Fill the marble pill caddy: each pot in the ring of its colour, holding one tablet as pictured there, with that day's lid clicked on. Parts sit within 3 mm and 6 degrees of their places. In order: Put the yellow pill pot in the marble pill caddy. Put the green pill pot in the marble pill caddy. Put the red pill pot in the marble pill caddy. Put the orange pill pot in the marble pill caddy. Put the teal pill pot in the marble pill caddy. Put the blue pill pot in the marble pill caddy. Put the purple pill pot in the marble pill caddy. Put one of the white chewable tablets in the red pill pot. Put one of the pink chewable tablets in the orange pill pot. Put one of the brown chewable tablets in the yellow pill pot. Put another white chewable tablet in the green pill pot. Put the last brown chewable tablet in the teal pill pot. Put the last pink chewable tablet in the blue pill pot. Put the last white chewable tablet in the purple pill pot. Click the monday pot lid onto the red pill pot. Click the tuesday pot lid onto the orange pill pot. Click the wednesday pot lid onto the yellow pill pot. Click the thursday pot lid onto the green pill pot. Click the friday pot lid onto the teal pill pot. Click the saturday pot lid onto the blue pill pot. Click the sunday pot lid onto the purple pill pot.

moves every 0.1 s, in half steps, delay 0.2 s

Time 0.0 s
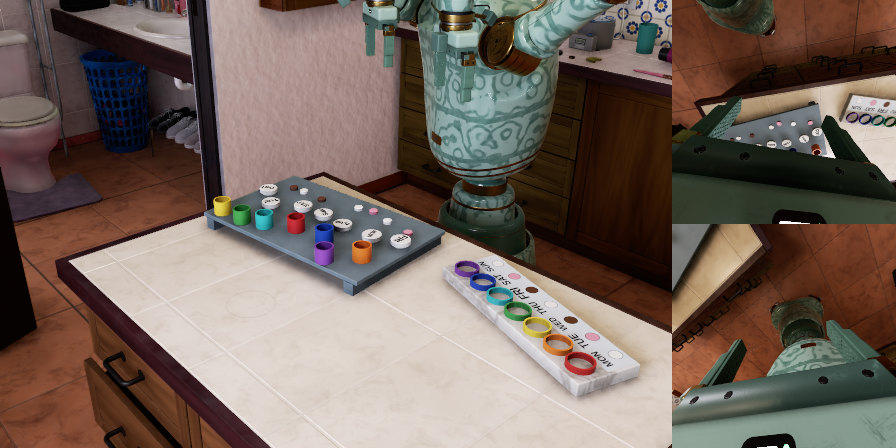C527 R525610689500600501470499595110e498561756 L558608616499600500530500405110e630551607

hold
B502501500
B505503501
R500500500 L500500500 B511507503
B516510504
B520513504
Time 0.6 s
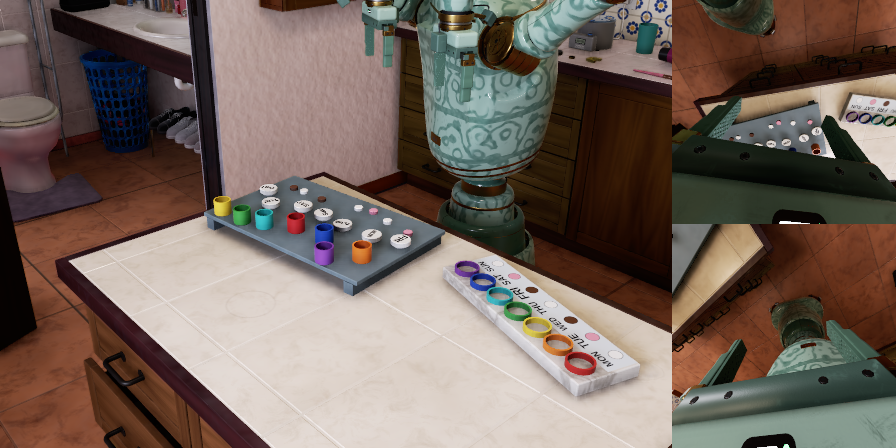C527 R525609689500600501469499595110e497561755 L558608616499600499530500405110e630551606

B523515505
B526517506
B527517506
B526517506
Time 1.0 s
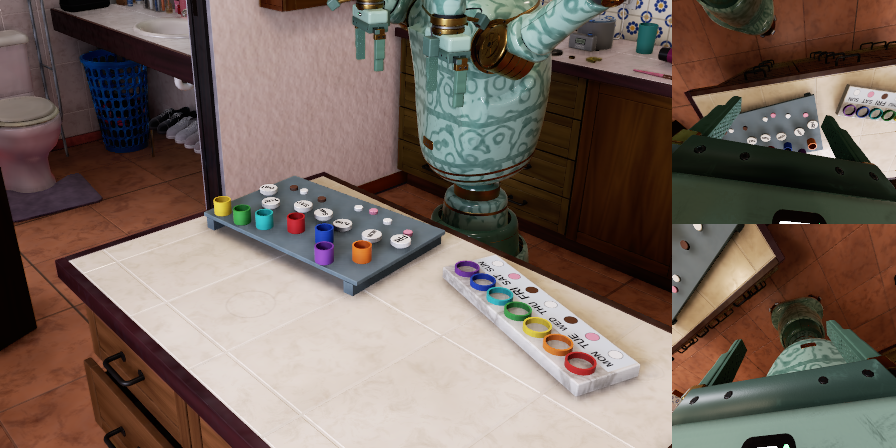C527 R518610679500600501468499595110e491561746 L552608606499600500532500405110e625551599

B524515505
B521513505
B517511504
B513508503
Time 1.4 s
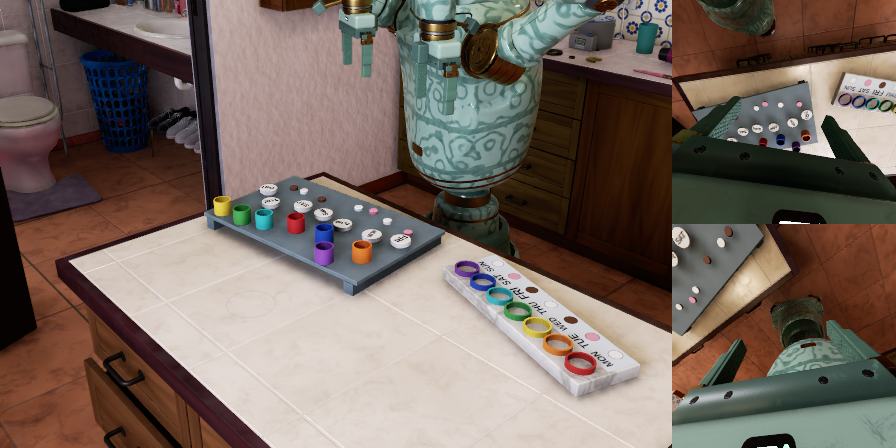C527 R511610668500600501467499594110e482561734 L547608596499600500533500406110e619551589

R502498501 B507505501
hold
hold
hold
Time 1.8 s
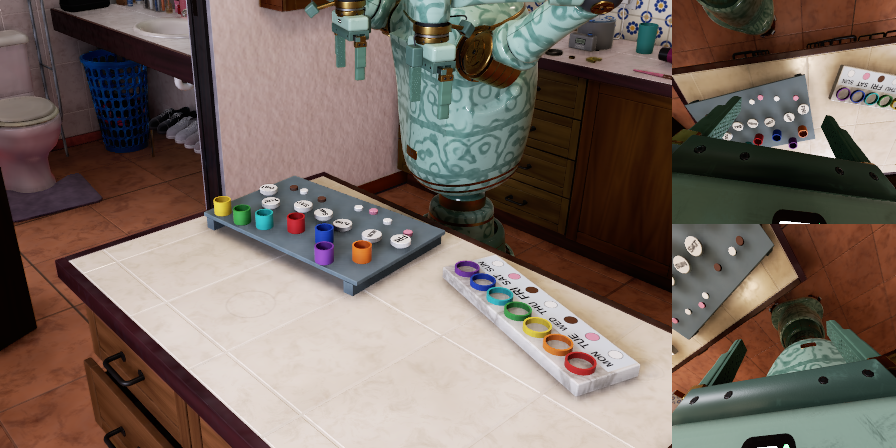C527 R507610662500600501466499594110e478561728 L543608590499600500534500406110e616551584

hold
hold
hold
hold
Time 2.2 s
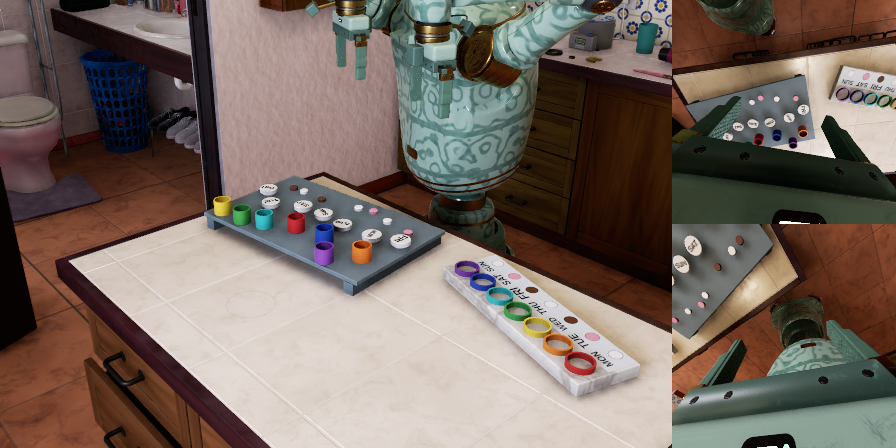C527 R508610662500600501466499594110e478561728 L543608591499600500534500406110e616551584

R500504500 L500504500e499492511
R498518499e501502503 L498518499e497482530
R497534501e499510502 L497534501501500498500e494486541
R497546501501500498500e494522499 L497544501e492502540
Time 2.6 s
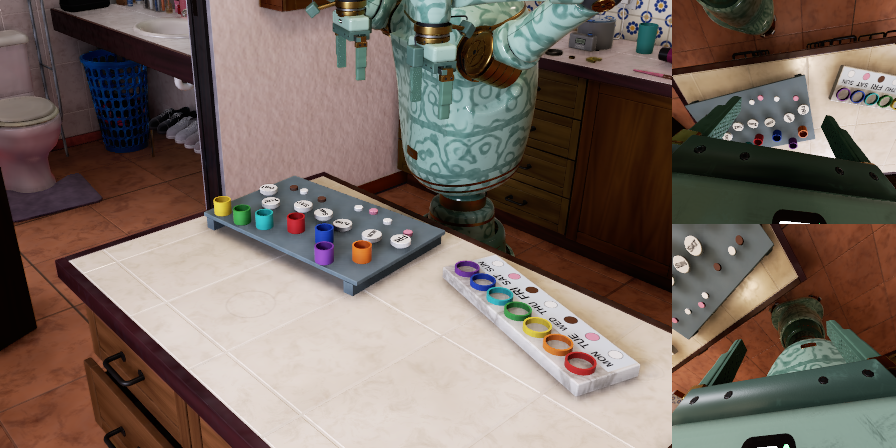C527 R508610662500600501466499594110e478562728 L543609591499600500534500406110e616550585

R500550500e490532498 L500548500e494518531
R503544499e491530496 L503544499e503542508
R504532502e493526497 L504532502e508564488
R505514503499500502500e498514499 L504516502499500502500e511562481
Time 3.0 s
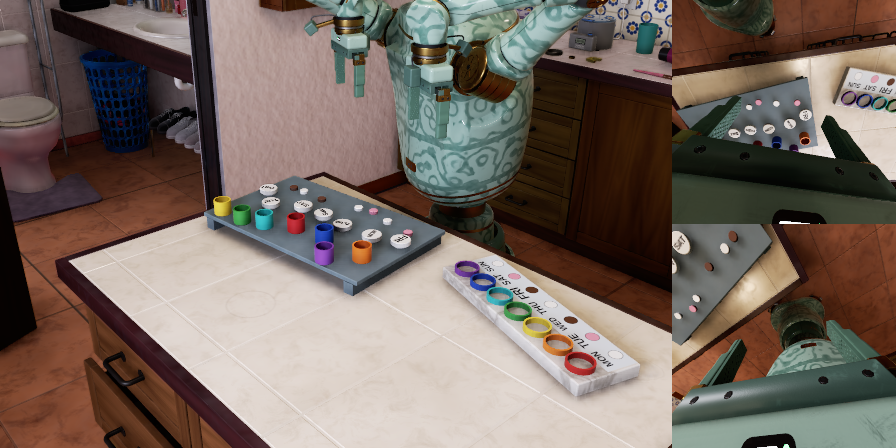C527 R507621662501600501466499594110e477566727 L543619591500600500534500406110e614550592

Re502502501 Le509534486
L504498502
hold
R500502500
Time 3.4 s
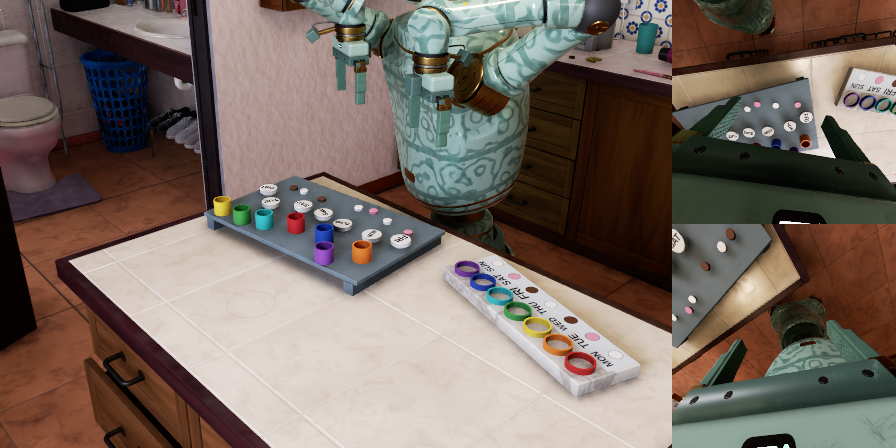C527 R508623662500600501466499594110e476569727 L543622591499600499534500406110e616561590

hold
L498498499
L497496496501500503500
L492496489504500506500
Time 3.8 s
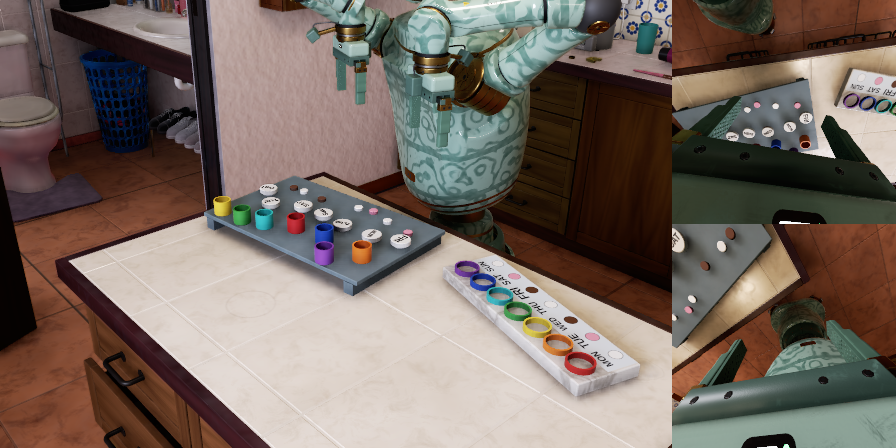C527 R508624662500600501466499594110e476569727 L544622591499600500534500406110e616561590

L485496480506502512500e507530477
L481494471507502514500e506540468
L475492464508502517500e505548462
L470492457509504518500e500556458
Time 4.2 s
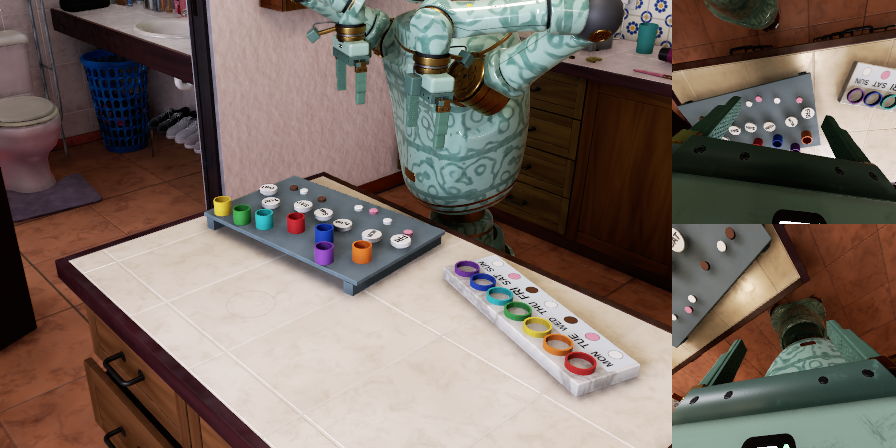C527 R508624662500600501466499594110e476569727 L541621588493600503533505406110e617564587

L464496450510504520500e495566454
L461502442511504523500e490576451
L456508439513504524500e482584449
L450516438514506522500e467588449
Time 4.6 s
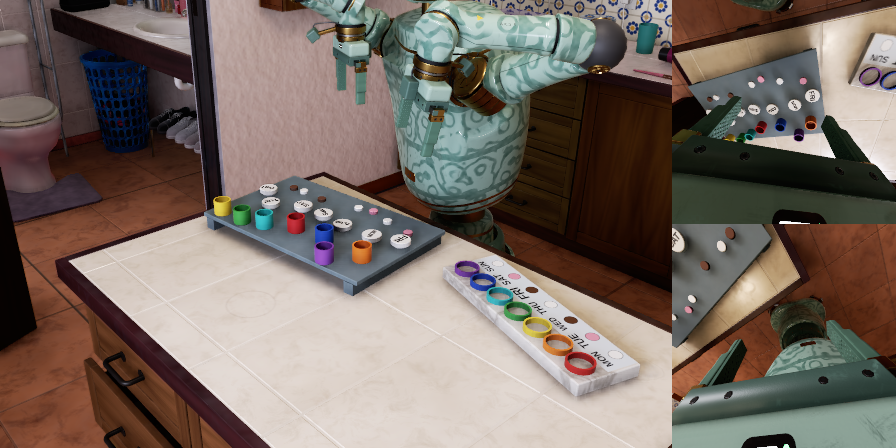C527 R508624662500600501466499594110e476569727 L534620578479597511529517406110e617576578

L440526440513508519500e453594449
L431536445514510518500e438592453
L423544452513512515500e425588458
L413550463512516512500e411588464
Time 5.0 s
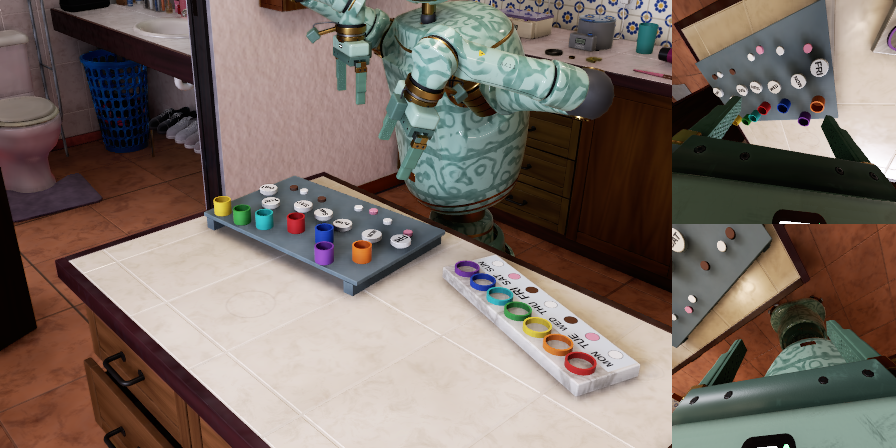C527 R508624662500600501466499594110e476569727 L523624564466591523521531407110e611595567

L400556477508518511500e393580474
L390558494506522507500e385566485
L384556511503524504500e369554496
L381552528500526500500e363542508
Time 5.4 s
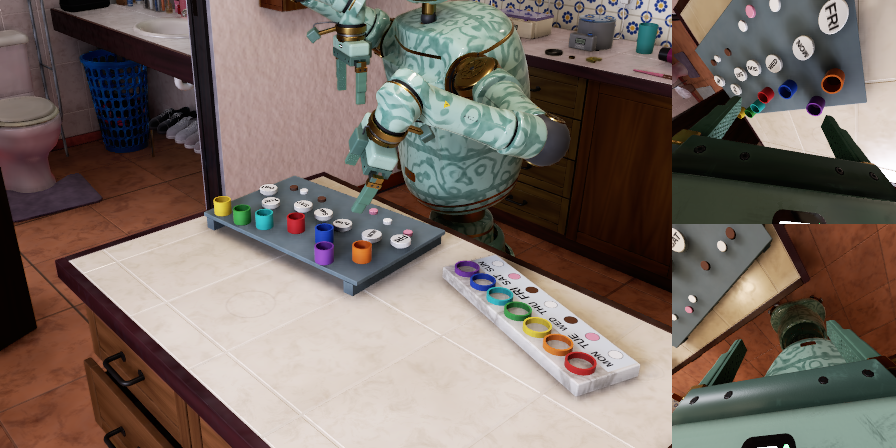C527 R508624662500600501466499594110e476569727 L504636557462586535506540409110e591613560

L380546543495530497500e362524521
L382538557490532498500e366508531
L387526566486532496500e369496544
L398516571481532493500e375486554
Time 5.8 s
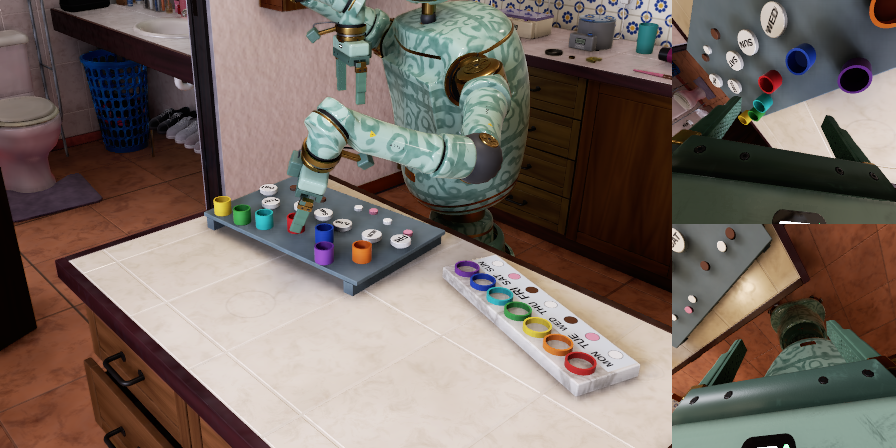C527 R508624662500600501466499594110e476569727 L478647564472586542487540409110e563622561

L408506573477532493500e385476561
L418498574476530495500e395468563
L429488570474528494500
L439482564474526494500
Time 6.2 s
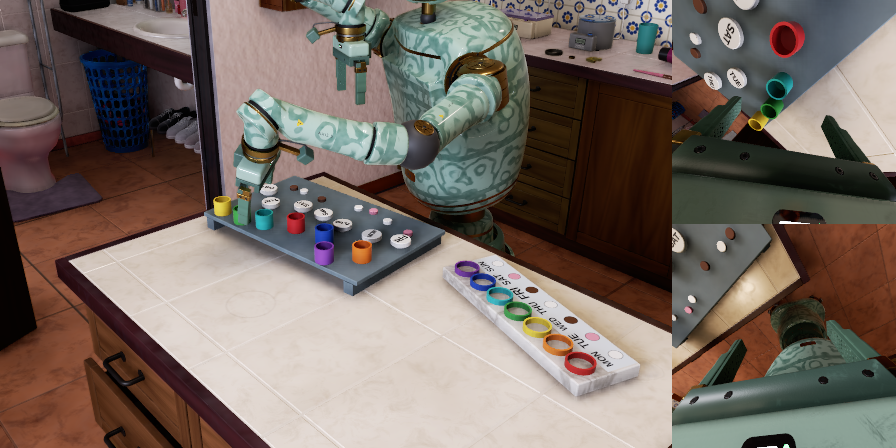C527 R508624662500600501466499594110e476569727 L457650579487593535467529410110e536620572

L450476558473524496500
L460474552473522496500
L468474545475518497500
L473474538477514498500
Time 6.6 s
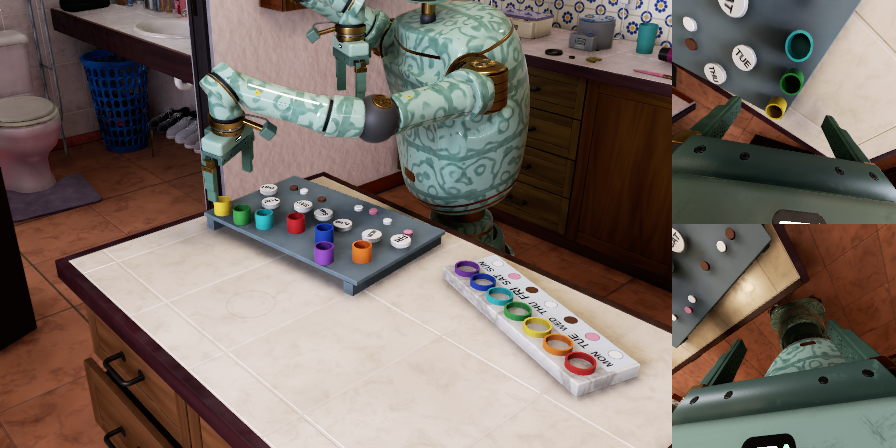C527 R508624662500600501466499594110e476569727 L445646592496598519451515414110e518612587

L480476528481512498500e477468544
L487480523486510498500
L492484516491506500500
L496492509495504502500
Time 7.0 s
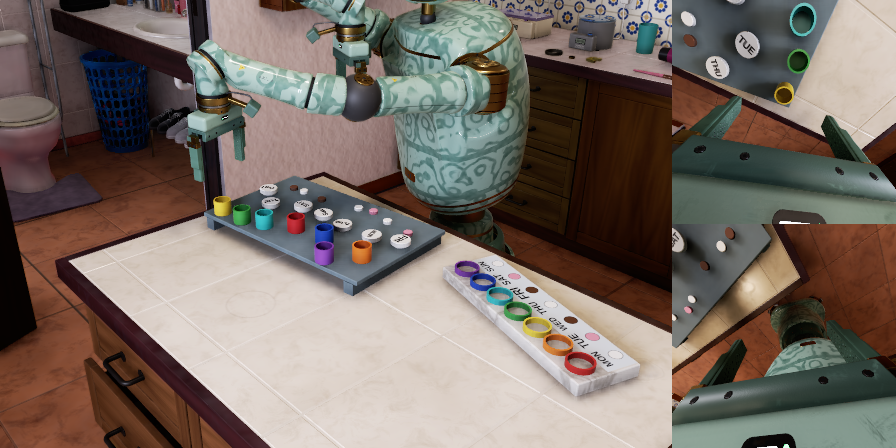C527 R508624662500600501466499594110e476569727 L439641599500600504442503418110e510605599

L499496502
L500498500500500500500
hold
hold
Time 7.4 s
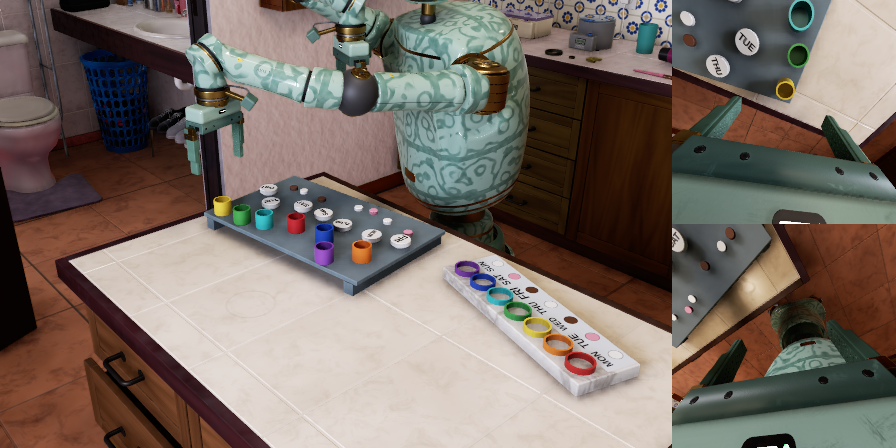C527 R508624662500600501466499594110e476569727 L438640601500600500440500420110e509603602

hold
hold
L502498501
L504498502
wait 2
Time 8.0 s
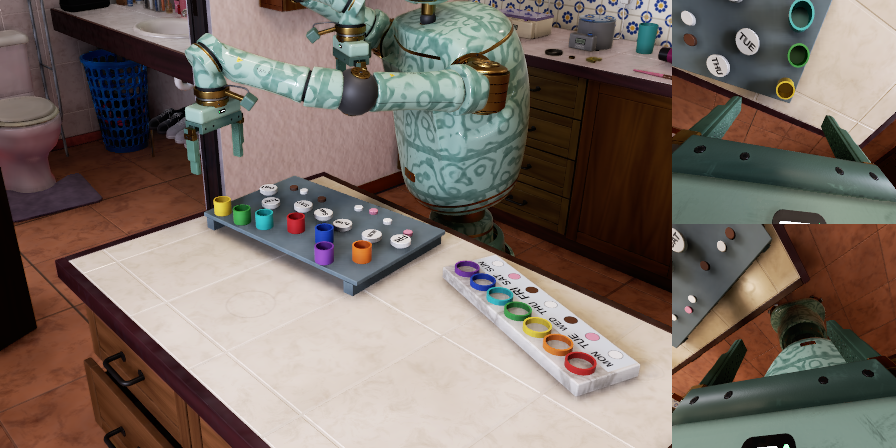C527 R508624662500600501466499594110e476569727 L438640601500600500440500420110e509603602

hold
L500498500500500500460
L500498500500500500460
L502498501500500500460
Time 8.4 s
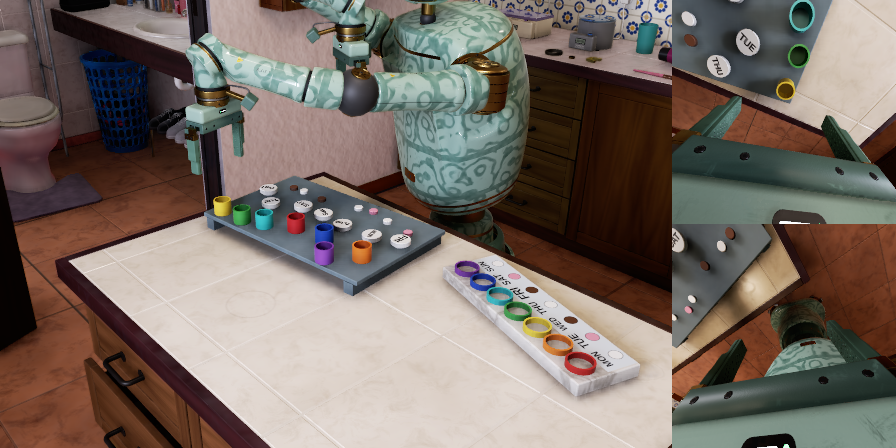C527 R508624662500600501466499594110e476569727 L439640601500600500440500420109e509603602

L502498501500500500482
hold
hold
L502500501
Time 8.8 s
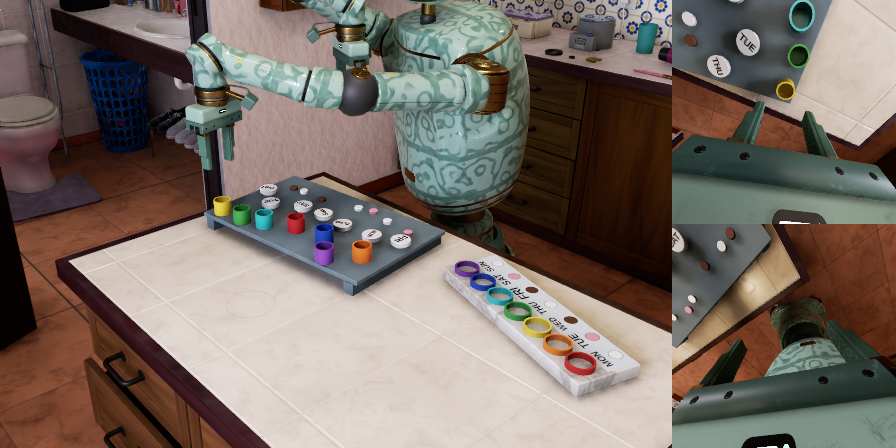C527 R508624662500600501466499594110e476569727 L439640601500600500440500420052e509603602

L503512499
L504526497
L503546495
L503562495
L504566497
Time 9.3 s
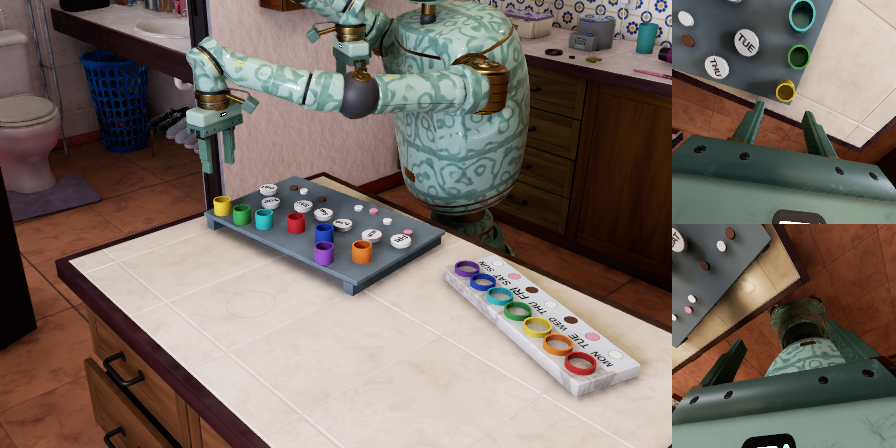C527 R508624662500600501466499594110e476569727 L439642600500600500440500420052e509605601

L502558501
L502548501
L502538501
L502526501
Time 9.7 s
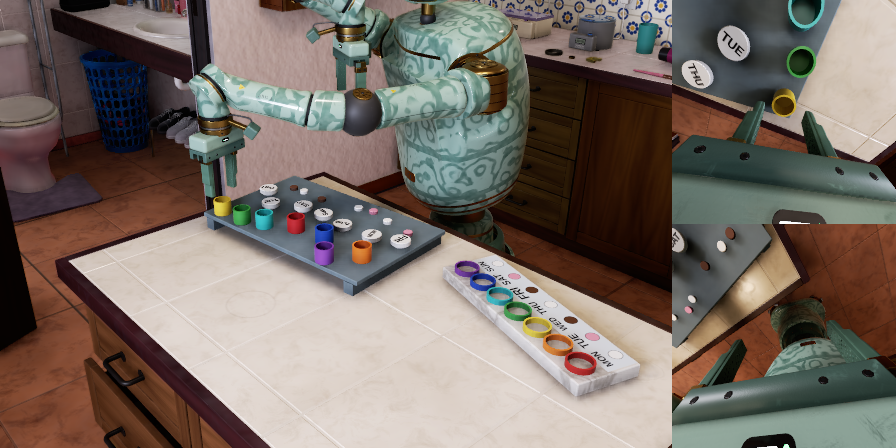C527 R508624662500600501466499594110e476569727 L439656600500600500440500420052e511613598

L502516501
L500508500
hold
hold
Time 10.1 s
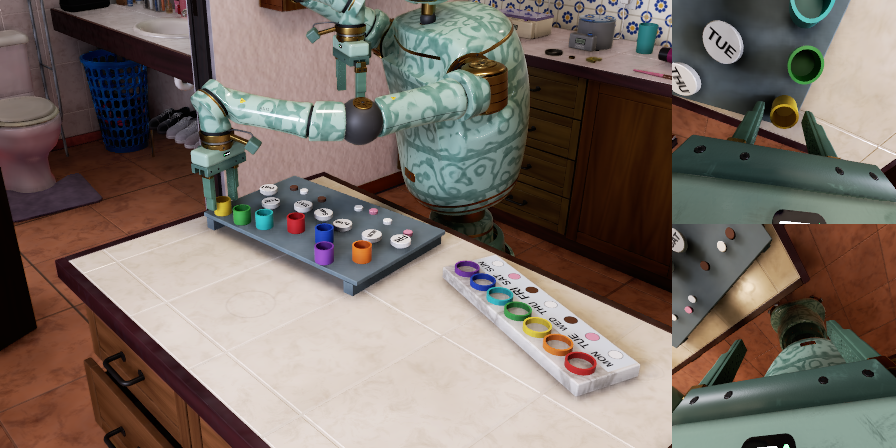C527 R508624662500600501466499594110e476569727 L439662600500600500440500420052e511617598

L502498501498500499482
hold
L502498501500500500500
hold
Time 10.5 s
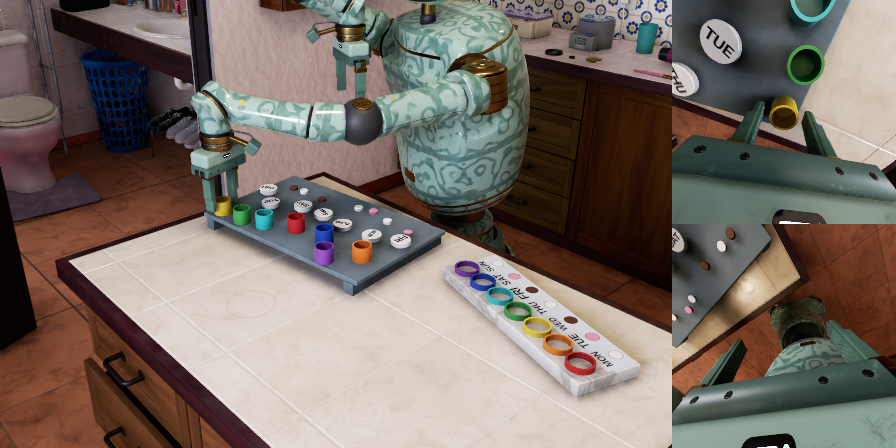C527 R508624662500600501466499594110e476569727 L439663600500600500440500420050e511617598

hold
hold
R497498512 L500482500
R490498526 L503462499
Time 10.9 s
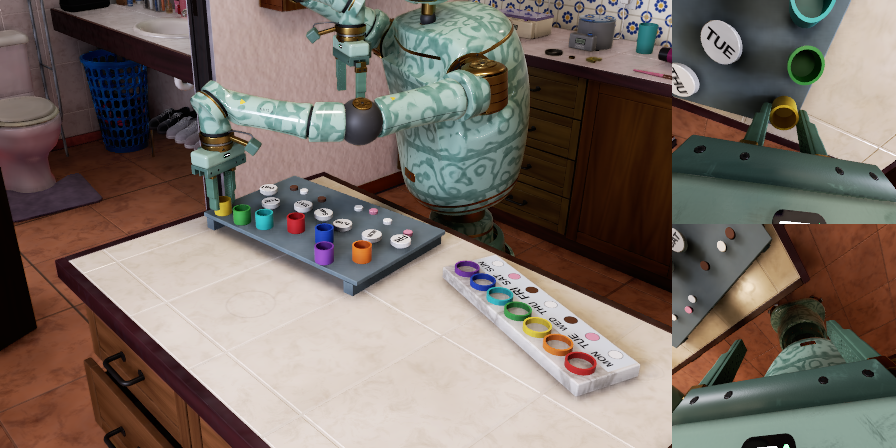C527 R508624662500600501466499594110e476569727 L439663600500600500440500420036e511617598

R481498549 L515440492
R473500567 L530430479
R467498579 L555448460
R464498585 L577472441
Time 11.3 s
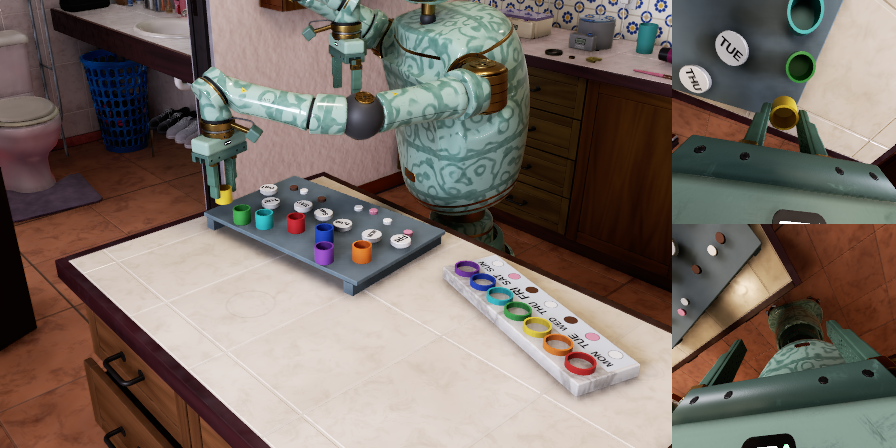C527 R505624670500600501466499594110e474569733 L441654598500600500440500420036e512613596

R468498582 L590490432
R469498574 L592494433
R475498561 L591496435
R481498549 L590496432
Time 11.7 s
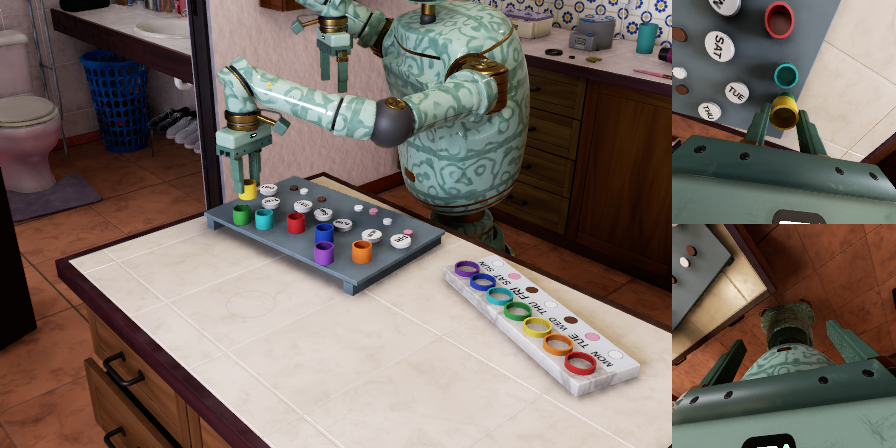C527 R497623687500600500466500594110e470571752 L457648586499600500440499420036e524612581

R486500533 L591496430
R492500521 L590496432
R497498512 L590498432
L590498432
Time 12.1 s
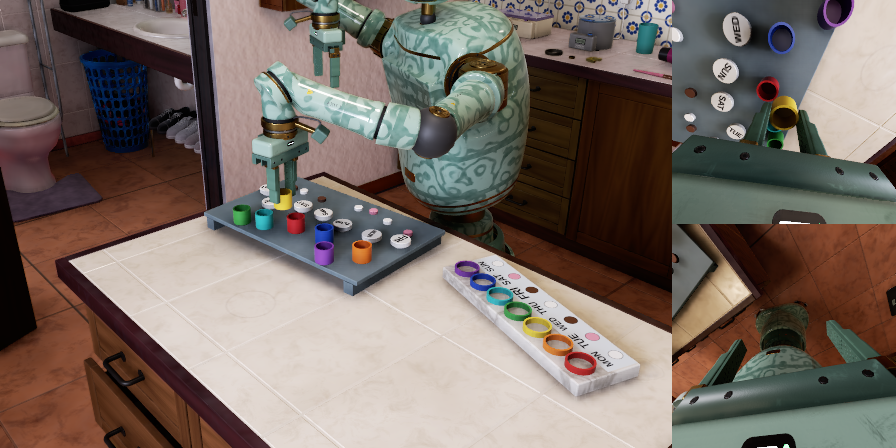C527 R493623696500600500466500594110e471573764 L475647572499600500440499420036e543612567

L590498432
L589498434
L589500434
L587500433
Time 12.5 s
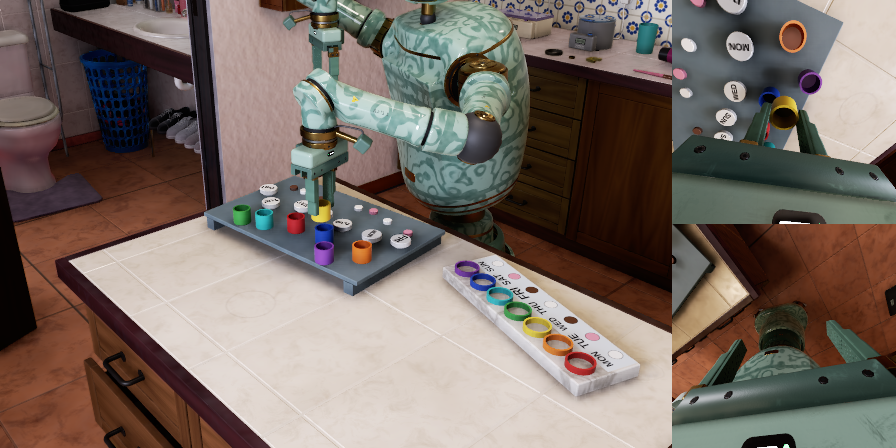C527 R493623697500600501466499594110e471573765 L494647557499600500440500420036e562612561

L587500433
L587502433
L587502433
L587502433
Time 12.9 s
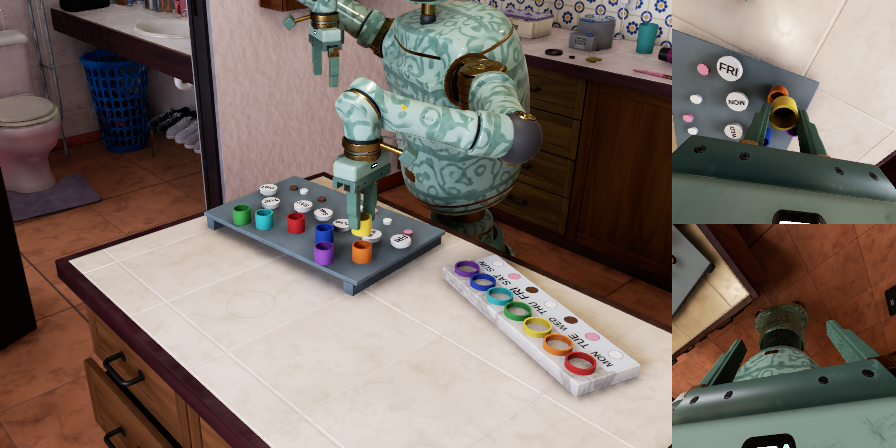C527 R493623697500600501466499594110e471573765 L513647543500600500440500420036e579612559

R500500500 L587504433
L587504433
L586506435
L586506435
